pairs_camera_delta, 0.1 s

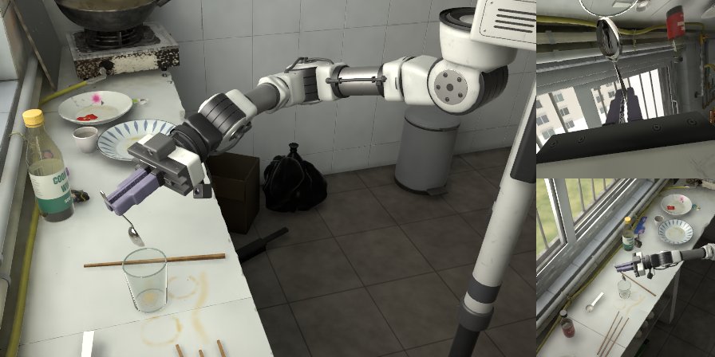R -213 35 735, -61 60 -52, 78 35 -52, 7. Camera 638, 1 -84 -54

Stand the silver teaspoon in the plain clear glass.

position x=+2 y=+9 z=-1 rotation rx=+0.0 ry=+0.1 rz=+0.0 grip=-7
